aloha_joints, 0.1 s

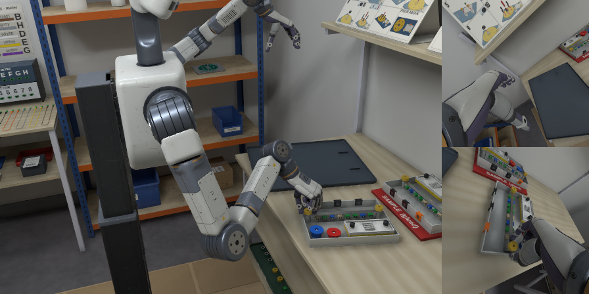R joints 13 16 -37 116 -15 -105 66, 468 -149 51, -1 -1 -100, 83 -56 -1, 14, tips 8 26 125, 23 66 126, 6 45 69, -10 42 62, -21 40 56. L joints 96 57 -58 103 75 -98 40, 551 297 464, 0 0 -100, -100 0 0, 96, tips 15 12 123, 21 -106 124, 4 -106 125, -13 -107 122, -28 -104 102. Torso joints 765. Base. Camera -9 -1138 814, 19 88 -44, 97 -23 -6
[1.669, 1.000, -1.019, 1.798, 1.309, -1.707, 0.701, 1.00, 0.015, 0.012, 0.123, 0.021, -0.106, 0.124, 0.004, -0.106, 0.125, -0.013, -0.107, 0.122, -0.028, -0.104, 0.102, 0.228, 0.280, -0.648, 2.023, -0.257, -1.826, 1.150, 0.15, 0.008, 0.026, 0.125, 0.023, 0.066, 0.126, 0.006, 0.045, 0.069, -0.010, 0.042, 0.062, -0.021, 0.040, 0.056, 0.765, 0.000, 0.000, 0.000]

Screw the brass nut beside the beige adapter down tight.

[1.669, 1.000, -1.019, 1.798, 1.309, -1.707, 0.701, 1.00, 0.015, 0.012, 0.123, 0.021, -0.106, 0.124, 0.004, -0.106, 0.125, -0.013, -0.107, 0.122, -0.028, -0.104, 0.102, 0.229, 0.279, -0.648, 2.023, -0.257, -1.826, 1.150, 0.03, 0.000, 0.035, 0.124, 0.030, 0.058, 0.125, 0.006, 0.045, 0.069, -0.010, 0.042, 0.062, -0.021, 0.041, 0.056, 0.765, 0.000, 0.000, 0.000]
